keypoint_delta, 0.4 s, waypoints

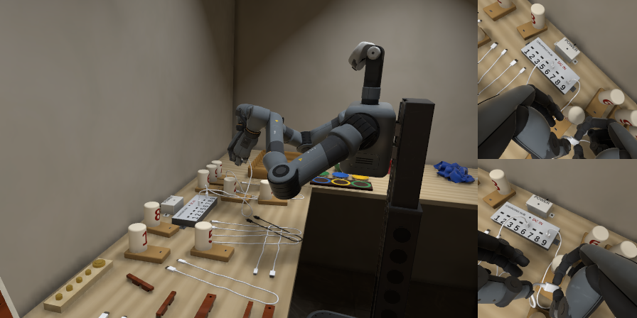R 28 424 1527, 44 81 -39, -83 53 17, 0, tips 15 33 109, 25 54 110, 6 45 63, -14 43 56. L 22 382 1469, 5 60 80, 50 -71 50, 30, tips 17 -23 124, 26 -70 124, 6 -70 124, -13 -40 67. Base. Camera 607, 1 26 97, 100 -3 0

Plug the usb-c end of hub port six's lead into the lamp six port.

R500500500t503508496i499494496m500500500r500500500 L494505512500497503524511490t500500500i500500500m500500500r500500499 B500500500
